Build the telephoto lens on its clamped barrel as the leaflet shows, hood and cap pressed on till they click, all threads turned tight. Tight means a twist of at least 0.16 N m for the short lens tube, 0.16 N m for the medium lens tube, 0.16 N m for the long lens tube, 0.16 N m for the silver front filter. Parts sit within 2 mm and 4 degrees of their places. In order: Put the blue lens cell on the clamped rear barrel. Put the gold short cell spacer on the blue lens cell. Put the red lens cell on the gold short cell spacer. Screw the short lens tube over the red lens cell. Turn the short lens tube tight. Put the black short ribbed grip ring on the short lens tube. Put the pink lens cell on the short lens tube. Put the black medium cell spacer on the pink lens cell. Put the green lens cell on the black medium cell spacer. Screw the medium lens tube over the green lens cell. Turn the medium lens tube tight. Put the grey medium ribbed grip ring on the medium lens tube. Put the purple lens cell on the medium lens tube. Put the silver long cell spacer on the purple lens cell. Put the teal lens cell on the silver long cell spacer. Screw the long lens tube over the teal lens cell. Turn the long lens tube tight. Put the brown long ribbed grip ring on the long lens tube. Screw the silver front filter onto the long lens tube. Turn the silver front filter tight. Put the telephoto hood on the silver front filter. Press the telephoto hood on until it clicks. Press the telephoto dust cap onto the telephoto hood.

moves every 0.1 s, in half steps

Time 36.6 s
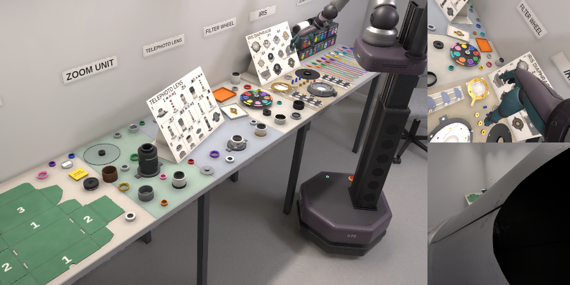C535 R629704773500600500400500509096t515488623i521606624m504606625r487607622l472604602e701578758

R500498498
hold
Ri501500500r500489501l500498501
Ri502500500m501500500r500458494l502476507
Rm502500500r502436467l506446496
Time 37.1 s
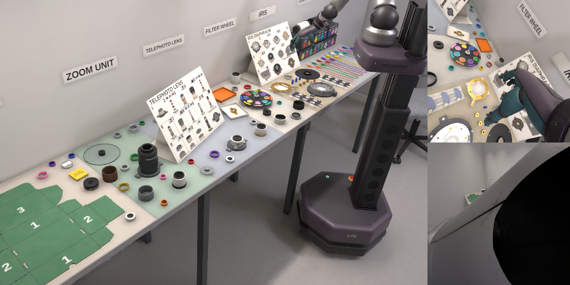C535 R629704773500600500400500509096t515488623i522605624m504606625r487592623l472599605e700577758

Rm502500500r503447447l507438468
Ri501500500r502475452l504461454
Rl501487464
Rl501500483
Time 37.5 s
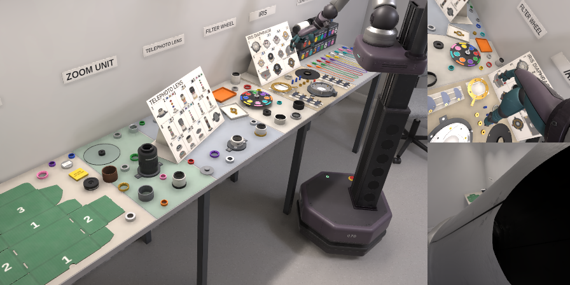C535 R629704773500600500400500509096t515488623i524605624m506606625r490540568l478539566e700577758

Rl501500495
Rr500500499l501500496 B500501497
Rl500500498 B499504488
B499508475
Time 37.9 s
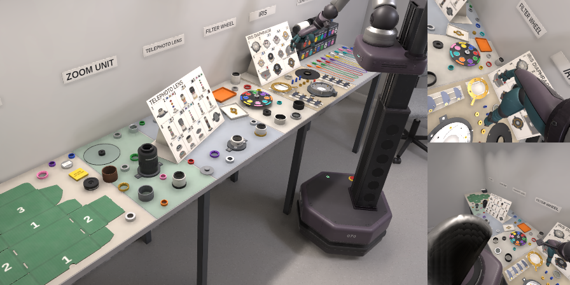C535 R630704773500600500400500510096t515488623i524605624m506606625r490540567l479539560e701577757

B498512462
B497516451
B497519441
B497522434
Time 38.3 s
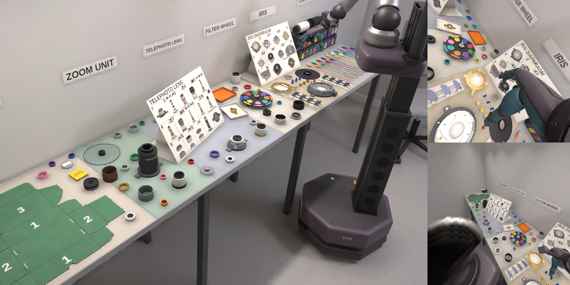C535 R643704777500600500403500524096t515488623i524605624m506606625r490540566l478539560e711577751

R500500498 B497523428
B497524424
B497525423
B497525424
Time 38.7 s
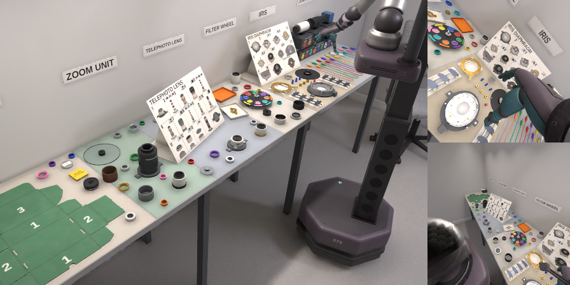C535 R664704780500600500411500545096t515488623i524605624m506606625r490540566l478539560e724578739

B497524427
B498522431
B498519438
B498516447
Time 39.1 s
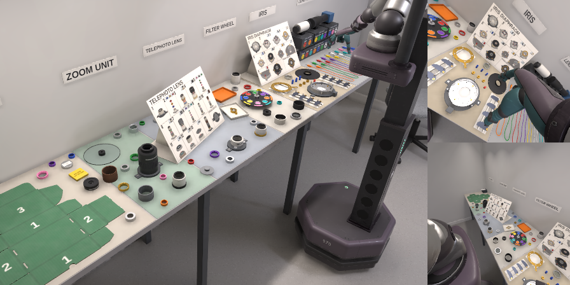C535 R683704777500600500422500563096t515488623i524605624m506606625r490540566l478539560e734578725

B498513458
B498510469
B499506481
B500503493
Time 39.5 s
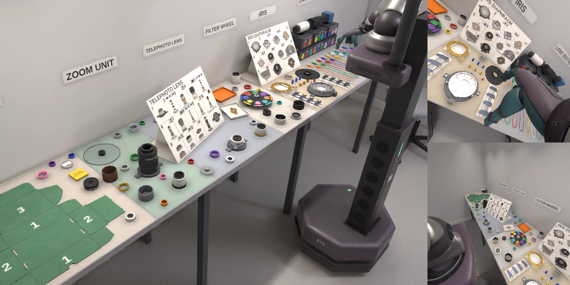C535 R692704775500600500429500570096t515488623i524605624m506606625r490540566l478539560e737578718

B502505500
B505512501
B508521500
B511530500
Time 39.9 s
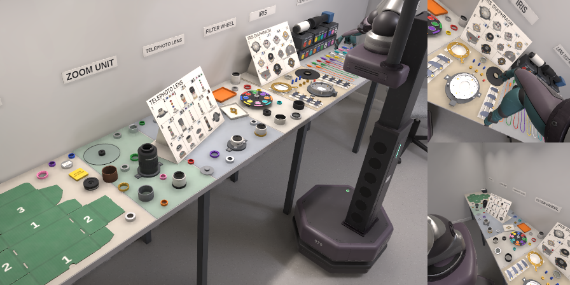C535 R688704773500600500429500570096t515488623i524605624m506606625r490540566l478539560e733578716

B514537500
B517543500
B519549500
B521554500
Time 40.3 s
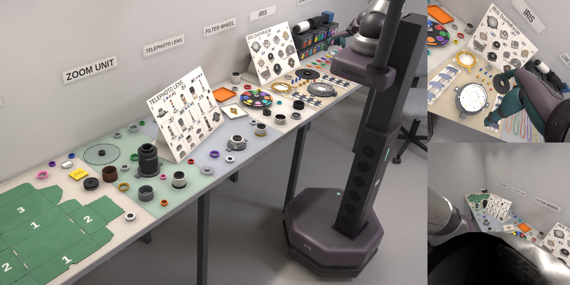C535 R670704765500600500429500570096t515488623i524605624m506606625r490540566l478539560e715578708

B523558500
B524561500
B525564500
B526566500
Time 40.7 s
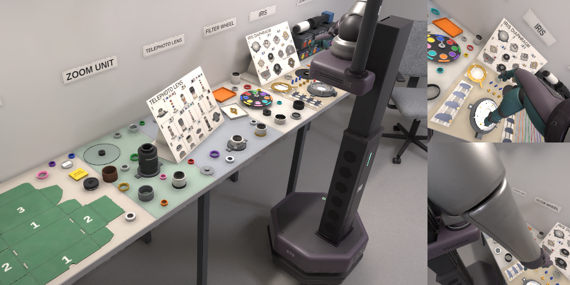C535 R644704754500600500429500570096t515488623i524605624m506606625r490540566l478539560e690578696

B526566500
B526566501
B525564501
B524562500
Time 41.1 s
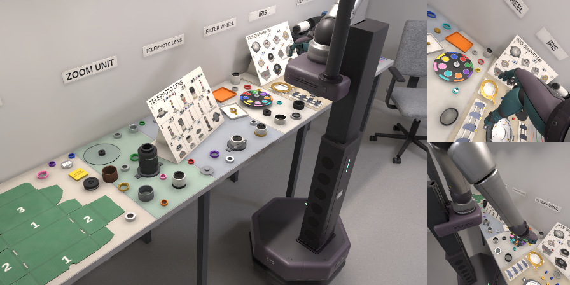C535 R616704741500600500429500570096t515488623i524605624m506606625r490540566l478539560e661578684

B523558500
B521554500
B519548500
B517542500
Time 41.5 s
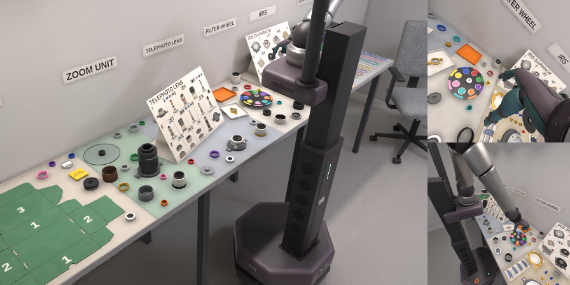C535 R592704731500600500429500570096t515488623i524605624m506606625r490540566l478539560e638578674

B514536500
B511529500
B508521500
B505513500
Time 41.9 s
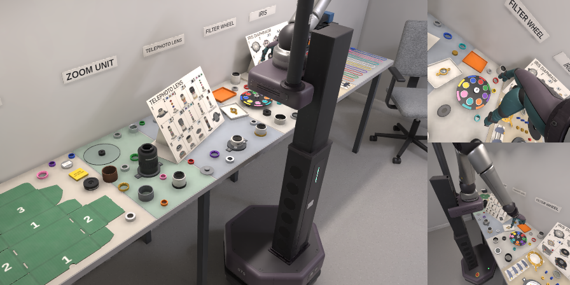C535 R580704725500600500429500570096t515488623i524605624m506606625r490540566l478539560e626578668

hold
hold
hold
R486506497500494500500t500511501i500485501m500488500 B500501500
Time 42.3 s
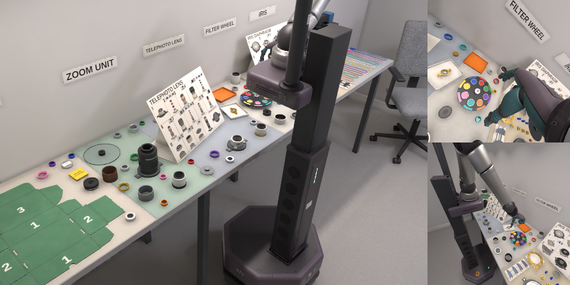C535 R579704725500600500429500570096t515488623i524605624m506606625r490540566l478539560e625578668

R464514494500486500500
R434526490500476500500t500513501i500487500m500488500
R412538489500466500500t500512500i500490500m500488500
R394546488500458500500t500513500i500495500m500488500
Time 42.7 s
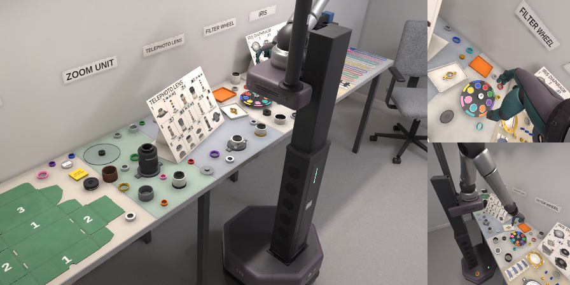C535 R570708723500600500421500562073t515502624i524588625m506592625r490540566l478539560e623581673

R385550486500454500500t500505500i500495500m500490500
R379552483500454500500t500504500i500496500
R377552483502454500500t500504500i500497500
R377552483502452500500t501518498i499492499m500493498r500501498l501501498
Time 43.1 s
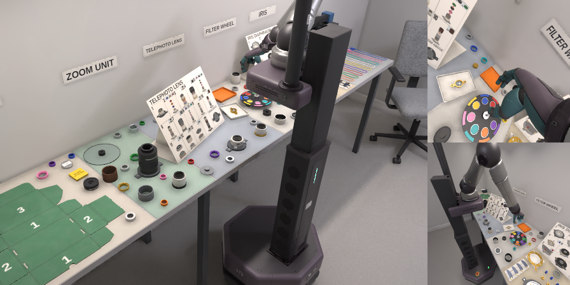C535 R551716721500600500408500539057t515510624i524582626m506582625r490540566l478539560e614589686

R379552483500452500500t500504500i500497500m500497500r500501500l501500500e396546573
R379552483500452500500t500498500i500501500m500501500e382544566
R379554483500452500500r500500501l500500501e375544557
R379552483500452502500e371548549
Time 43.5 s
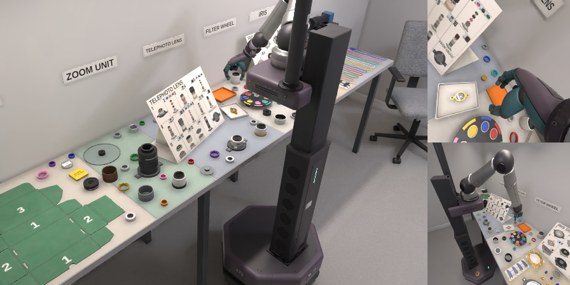C535 R531725719500600500401500513052t515514624i523581625m506581625r490540566l479539560e596597697

R379552483500452502500
R379552483502452500500
R379552483502452500500
R379552483502454500500
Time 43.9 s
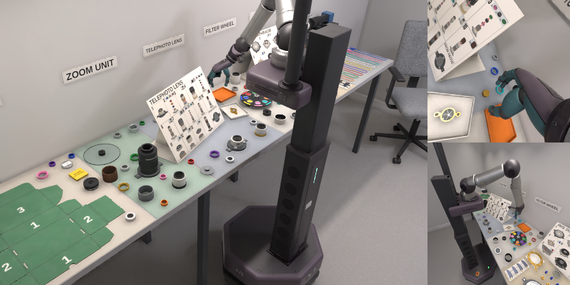C535 R511734717500600500401500485054t515512624i523582625m506582625r490540566l479539560e574605703

R379552483500454500500
R375554481500456500500
R371556483500462500500
R371558483500474500500
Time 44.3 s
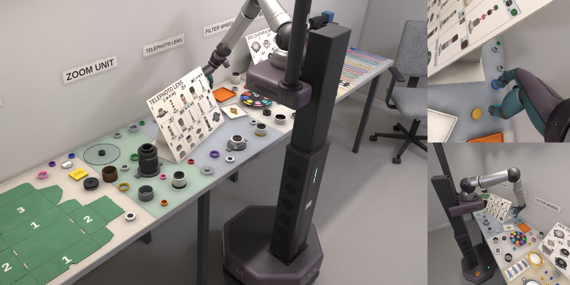C535 R490743715500600499408500461054t515512624i523582625m506582625r490540566l479539560e553617702

R381556484e395582472
R409550485502494502500e423570476
R440540491502498502500
R470528494
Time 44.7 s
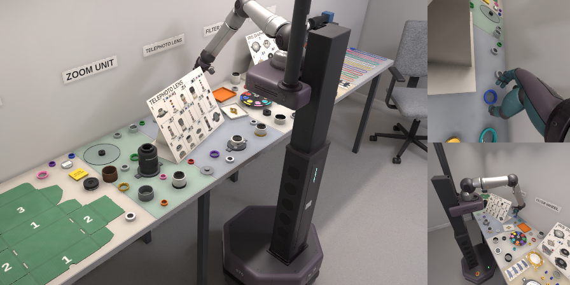C535 R474752712500600500411500455054t515512624i523582625m506582625r490540566l479539560e539629698

R486518499
hold
hold
hold
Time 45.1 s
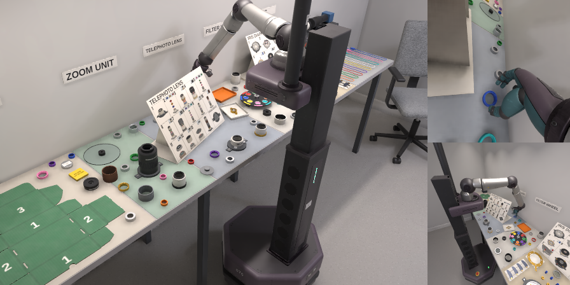C535 R472754712500600500410500455054t515512624i523582625m506582625r490540566l479539560e537631698

hold
hold
hold
R504498498
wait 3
R508510500
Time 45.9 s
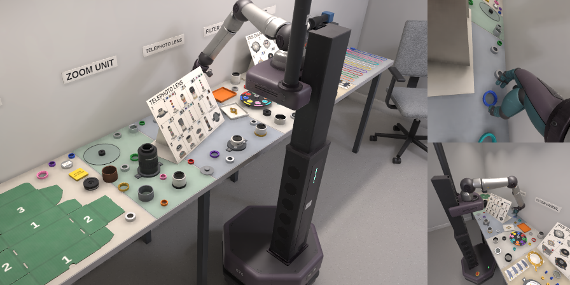C535 R472754712500600500410500455054t515512624i523582625m506582625r490540566l479539560e538631698

R512524501
R512536501
R508536500
R504530500
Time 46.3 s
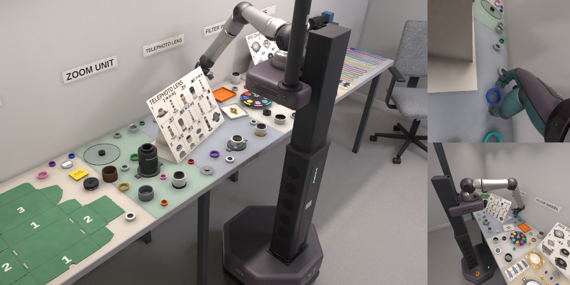C535 R473759713500600500410500455054t515512624i523582625m506582625r490540566l479539560e538636698

R502520500
hold
R502504498
hold
